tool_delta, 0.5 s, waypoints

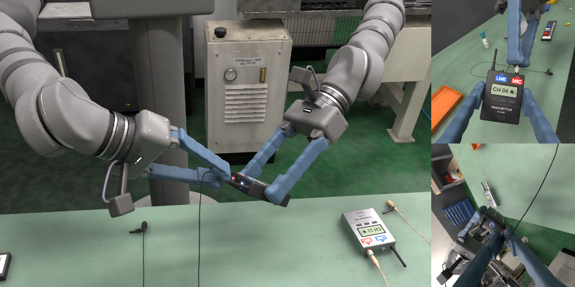R 7 436 473, 79 58 22, -61 78 12, 5. L 75 463 478, -65 47 -60, -49 35 80, 63. Camera 1447, 0 62 78, 100 -1 0

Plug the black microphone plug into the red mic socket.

R498500510500500500495 L510501503500502500490
